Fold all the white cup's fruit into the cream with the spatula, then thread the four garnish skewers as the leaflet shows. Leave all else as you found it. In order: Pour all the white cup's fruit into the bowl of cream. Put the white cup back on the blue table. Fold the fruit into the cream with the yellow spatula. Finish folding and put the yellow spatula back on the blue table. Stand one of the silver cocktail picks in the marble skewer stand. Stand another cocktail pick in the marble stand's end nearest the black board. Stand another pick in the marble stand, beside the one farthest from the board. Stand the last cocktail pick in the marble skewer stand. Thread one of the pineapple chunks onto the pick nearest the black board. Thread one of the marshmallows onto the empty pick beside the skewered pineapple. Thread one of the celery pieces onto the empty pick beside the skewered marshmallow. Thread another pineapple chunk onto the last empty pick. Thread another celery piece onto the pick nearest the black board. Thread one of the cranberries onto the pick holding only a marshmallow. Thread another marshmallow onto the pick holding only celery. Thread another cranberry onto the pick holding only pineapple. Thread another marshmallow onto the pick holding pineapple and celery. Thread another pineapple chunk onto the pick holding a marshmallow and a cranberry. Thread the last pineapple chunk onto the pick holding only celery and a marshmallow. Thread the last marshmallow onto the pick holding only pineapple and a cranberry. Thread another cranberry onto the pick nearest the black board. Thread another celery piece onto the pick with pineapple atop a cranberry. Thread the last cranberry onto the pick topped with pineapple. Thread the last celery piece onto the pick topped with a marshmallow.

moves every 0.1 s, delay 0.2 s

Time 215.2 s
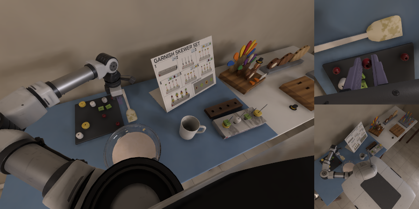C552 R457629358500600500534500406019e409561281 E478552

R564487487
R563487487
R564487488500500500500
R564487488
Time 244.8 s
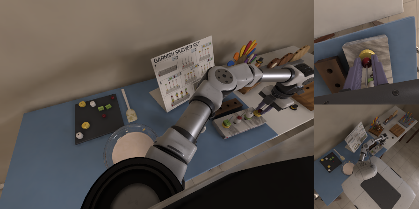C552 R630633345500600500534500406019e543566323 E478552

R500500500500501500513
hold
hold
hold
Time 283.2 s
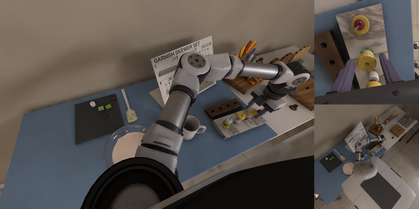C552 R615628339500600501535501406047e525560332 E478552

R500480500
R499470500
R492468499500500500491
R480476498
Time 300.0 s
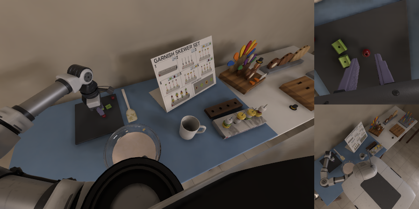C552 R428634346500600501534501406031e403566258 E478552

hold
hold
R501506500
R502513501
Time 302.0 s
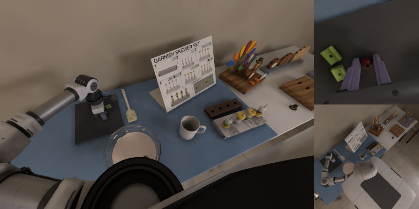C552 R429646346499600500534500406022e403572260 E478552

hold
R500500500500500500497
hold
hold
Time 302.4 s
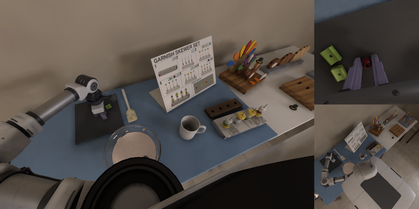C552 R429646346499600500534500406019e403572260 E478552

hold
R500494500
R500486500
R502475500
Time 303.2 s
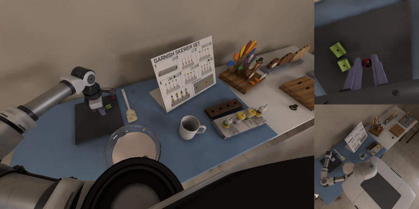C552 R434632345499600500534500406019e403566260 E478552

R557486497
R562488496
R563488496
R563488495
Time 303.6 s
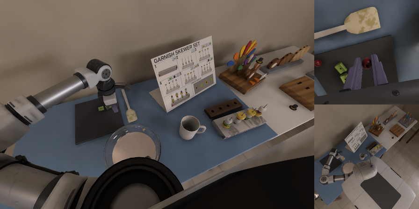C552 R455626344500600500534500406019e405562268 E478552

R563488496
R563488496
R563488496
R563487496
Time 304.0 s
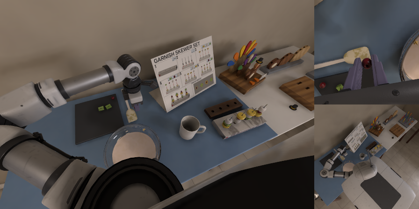C552 R482621342500600500534500406019e412557285 E478552

R563488495
R563488495
R563488495
R563489492501500499500
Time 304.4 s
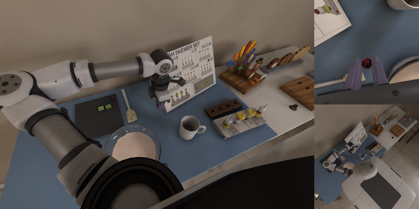C552 R509616340500600500534500406019e426552305 E478552

R562491488
R561493481
R559496477
R558498474
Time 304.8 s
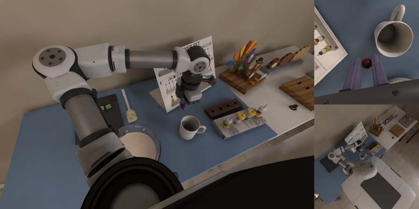C552 R535612335500600500534500406019e446547321 E478552

R558499474
R560500481
R561501491
R554501501
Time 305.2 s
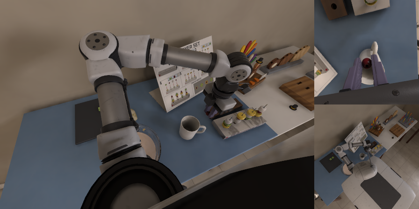C552 R560612325500600500534500406019e470544331 E478552

R544501507
R530501508
R519501507
hold
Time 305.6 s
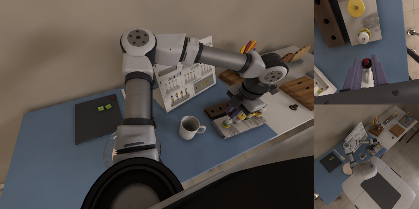C552 R580612326500600500534500406019e489545334 E478552

R502500502
hold
hold
R503500501
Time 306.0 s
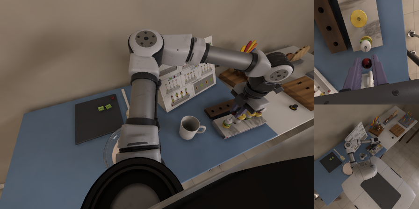C552 R582612327500600500534500406019e491546334 E478552

R506501502
R506503503
R504505502
R502507501
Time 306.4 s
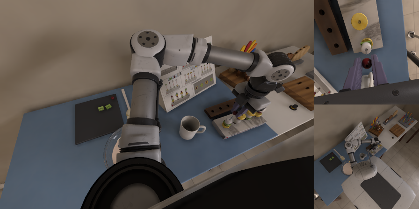C552 R584613328500600500534500406019e493546334 E478552

R501508501
R501509500
R500510500
R500511500
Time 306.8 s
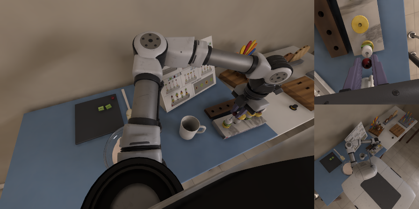C552 R584616328500600500534500406019e494548335 E478552

R500513500
R500514500
R500513500
R500510500
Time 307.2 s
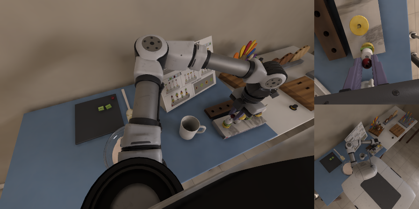C552 R584622328500600500534500406019e494550336 E478552

R500507500
hold
hold
hold
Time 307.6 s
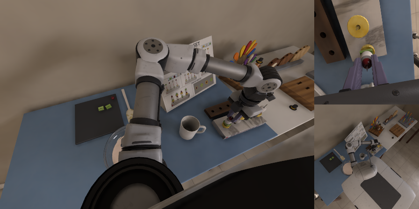C552 R584625328500600500534500406019e495552336 E478552

R500500500500500500513
hold
hold
hold
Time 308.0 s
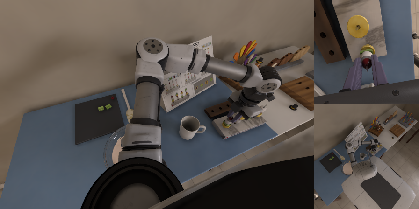C552 R584625328500600500534500406027e495552336 E478552

hold
hold
R500496500
R500490500
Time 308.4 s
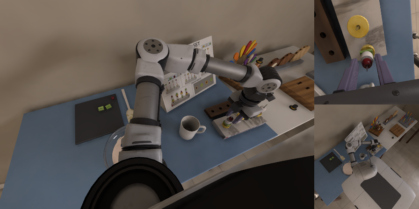C552 R584625328500600500534500406032e495552336 E478552

R498482500500500500503
R494474499
R485475498e484490497
R472484497500499500500e472493497
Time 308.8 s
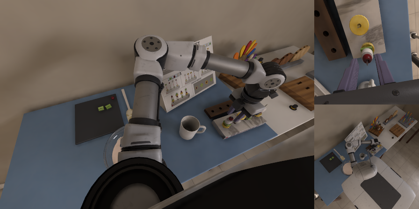C552 R582616328501600500534500406032e493548335 E478552

R457493497500497501500
R445497496500496500500
R438500496500496500500
R436502498499497501500
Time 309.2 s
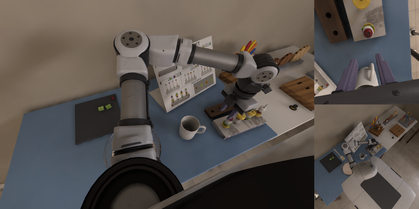C552 R563613327501600501538500407035e476545332 E478552

R436503502499497501500
R436505506499496501500
R436507510500496500500
R437509515500497500500
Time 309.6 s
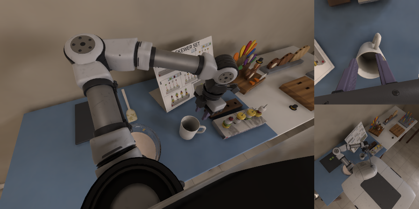C552 R539614327500600500542500409035e449545322 E478552

R438511518500497501500
R439511519499496501500e457514462
R440511519499496501500e460514461
R439511520500496501500e466513461
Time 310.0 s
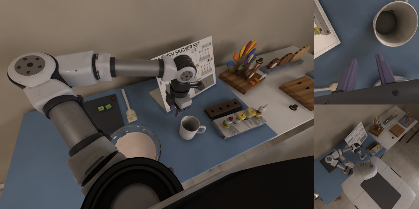C552 R513618334500600500547500411035e427550306 E478552

R439511520500496501500
R440511520500497500500
R440511520500497500500
R440511520500496501500
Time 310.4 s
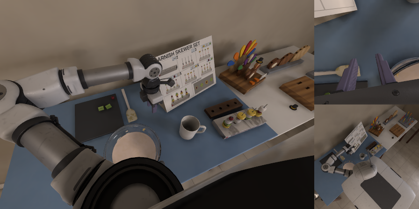C552 R487622343500600500551500414035e414555289 E478552

R440510520500496501500
R440511520500496501500
R440511519501497500500
R440511519501497500500
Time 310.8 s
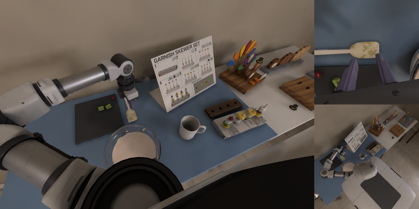C552 R461627352500600500556500417035e409559278 E478552

R444510519500497501500
R452508516500497501500
R464506512500497501500
R476504508
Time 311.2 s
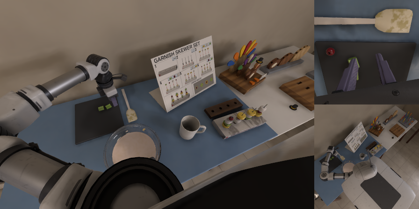C552 R436632360500600500560500420035e407563274 E478552

R488502505
R496501503
R499500501
R500500500
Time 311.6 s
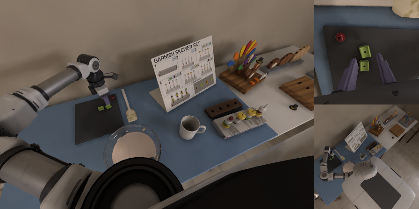C552 R431633362500600500561500421035e407564275 E478552

hold
R500504500
R500510501
R500518502501499499500
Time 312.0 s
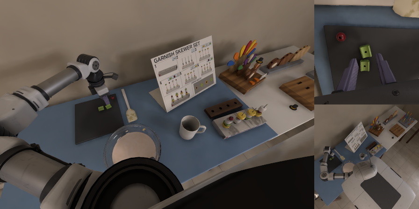C552 R431633362499600500561500421035e407564275 E478552

R500524501
R499524500
R500521500
R500513500
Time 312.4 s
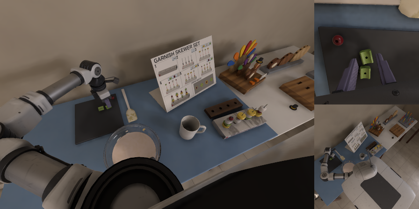C552 R431642362500600501561500421035e407569275 E478552

R500506500
hold
hold
R500500500500500500497
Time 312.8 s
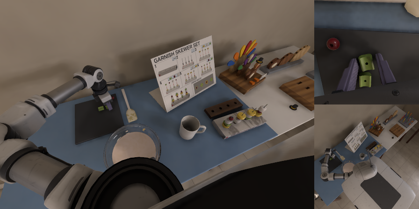C552 R431646362500600501561500421035e407571276 E478552

hold
hold
hold
R500500500500500500497
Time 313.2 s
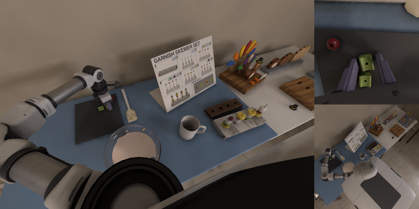C552 R431646362500600501561500421032e407571275 E478552

hold
R500500500500500500497
hold
R500500500500500500497
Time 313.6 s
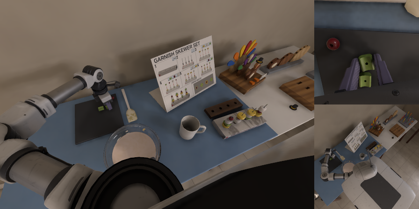C552 R431646362500600501561500421026e407571275 E478552

hold
R500500500500500500497
hold
hold
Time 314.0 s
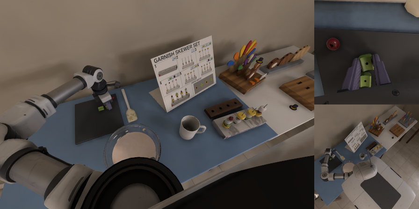C552 R431646362500600501561500421023e407571275 E478552

hold
R500493500
R500485500
R502473499
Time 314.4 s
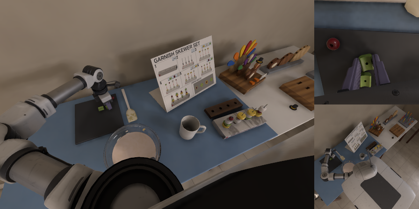C552 R431644362500600501561500421023e407570275 E478552

R507465497500498500500
R519466490500494500500
R533473483500491500500
R545479477499487500500
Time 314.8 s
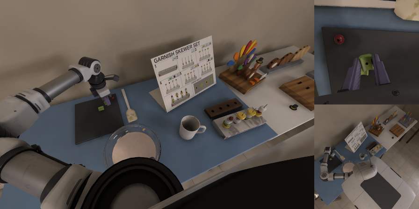C552 R436631359500600501566501425023e407563274 E478552

R553481473499484500500e502486499
R556483470500483500500
R557483470500483500500
R558483471500483500500
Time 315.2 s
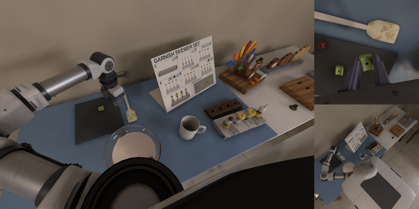C552 R458623347499600501581501442023e407556272 E478552

R559484472500483499500
R560486474500483499500
R561487477500483499500
R563489479499483499500e521494540
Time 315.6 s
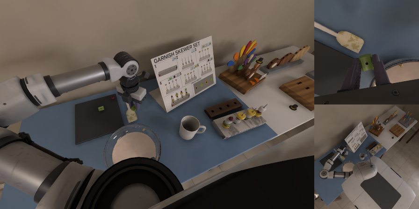C552 R480617337499600501592501461023e412548278 E478552

R565491481499483499500e525499547
R565494483500483499500e533501552
R565495485500483500500e539502555
R566497487500483500500e548497553
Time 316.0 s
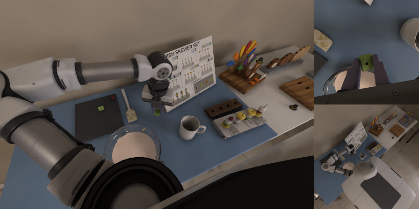C552 R507613328499600500599501485023e423545297 E478552

R566498490500483499500e554499550
R566499491500484499500e558505547
R567500493500485499500e563501541
R567501496500486499500e566495532
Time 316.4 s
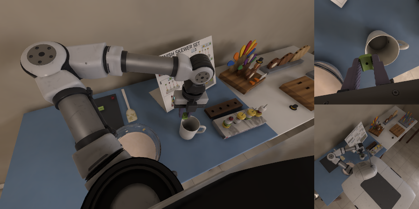C552 R538612323499600500599501512023e445545320 E478552

R566501498501487500500e567495525
R566501501501490500500e567497519
R566500505500492499500
R566500509500494499500
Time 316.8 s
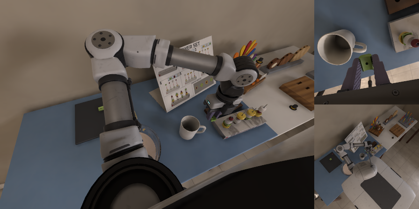C552 R567612323499600500596501528023e474544332 E478552

R564501511501496499500
R557502512501498499500
R548501512
R533500510
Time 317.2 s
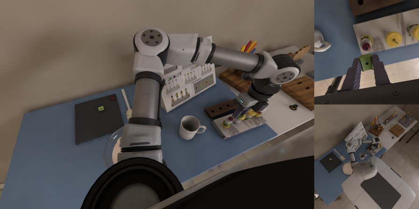C552 R592613327499600499594501533023e500545334 E478552

R520500507
R508501504
R502500502
R500500501
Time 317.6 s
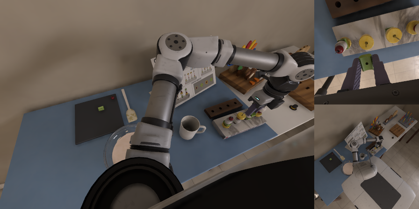C552 R600613329500600500594501533023e510547333 E478552

hold
R499500502
R498501507
R496501512500499500500
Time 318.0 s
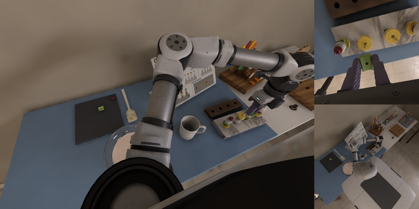C552 R600613329500600500594500533023e510547333 E478552

R496502512
R497503510
R498504505
R499506502
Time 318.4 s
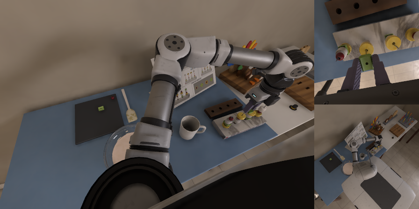C552 R599614334500600500594500534023e508548334 E478552

R500508500
R500511500
R500514500
R500515500
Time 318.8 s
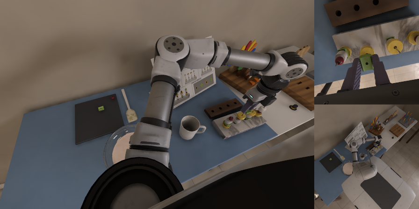C552 R598618334500600500594500534023e508550334 E478552

R500513500
R500510500
hold
hold
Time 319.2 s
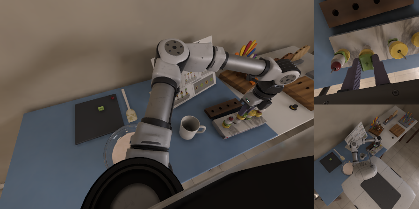C552 R598623334500600500594500534023e509552335 E478552

hold
R500500500500500500513
hold
hold
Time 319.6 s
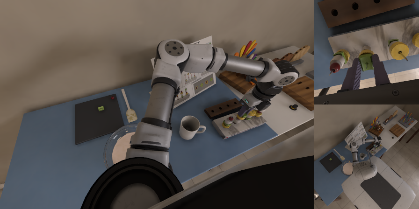C552 R599623334500600500594500534023e509552335 E478552

hold
hold
hold
R500496500
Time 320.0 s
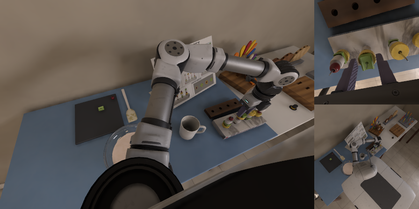C552 R599623334500600500594500534036e509552335 E478552

R500490500
R499479498500500500495
R498467493
R495459485
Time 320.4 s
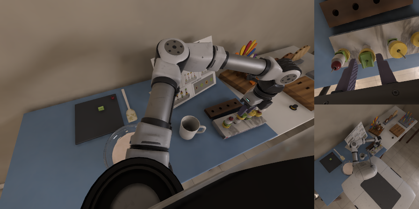C552 R598619334500600500594500534036e508550334 E478552

R491457476500501500500e490486497
R482465476500503500500e482498502
R471477486500506500500e473500503
R459489498499510501500
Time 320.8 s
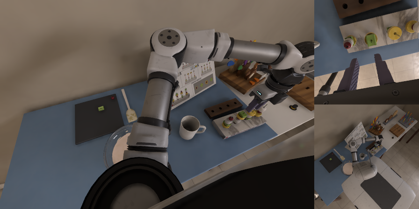C552 R593601325501600500595499531031e503544333 E478552

R447497509499514501500
R440503515499517500500
R437505517500518500500
R436505517500517501500e438514492
